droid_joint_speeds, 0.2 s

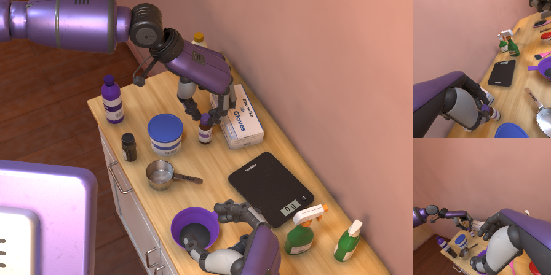R joints 70 38 -72 138 -148 56 -59, 561 96 259, -8 86 -50, 100 8 -1, 70, tips 26 34 218, 42 129 219, 11 130 219, -17 70 116, -37 69 104. L joints 105 62 -104 96 101 -47 -12, 816 437 121, 0 0 -100, -74 67 0, 17, tips 26 -59 217, 42 -103 219, 11 -103 219, -18 -75 98, -39 -74 89. Torso joints 396. Camera 183 -345 1388, 37 46 -81, 79 -61 2

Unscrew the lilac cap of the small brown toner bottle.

[0.00, 0.00, 0.00, 0.00, 0.00, 0.00, 0.00, 0.59, 0.000, 0.000, 0.000, 0.000, 0.000, 0.000, 0.000, 0.000, 0.000, 0.000, 0.000, 0.000, 0.000, 0.000, 0.000, -0.03, -0.01, -0.01, 0.00, -0.05, 0.04, 0.07, 0.99, 0.005, -0.030, -0.010, -0.005, 0.015, 0.000, 0.000, 0.010, -0.005, 0.000, 0.000, 0.000, 0.000, 0.000, 0.000, 0.000]
